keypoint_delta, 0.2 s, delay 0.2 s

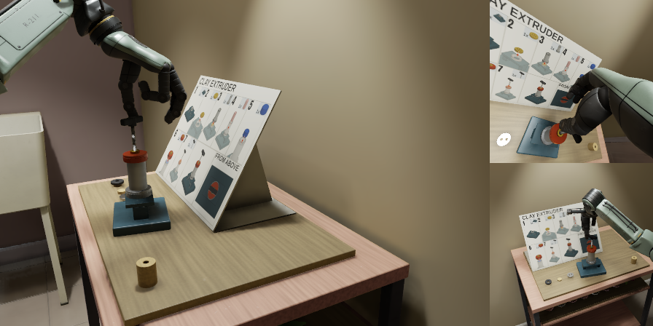R -188 142 816, 0 100 0, 100 0 6, 51, tips 19 18 149, 31 88 150, 8 89 150, -13 48 80. Camera 376, 0 29 96, 100 1 0

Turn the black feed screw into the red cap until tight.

R522500466508501502494501500t502507500i500499500m500501500r500500500
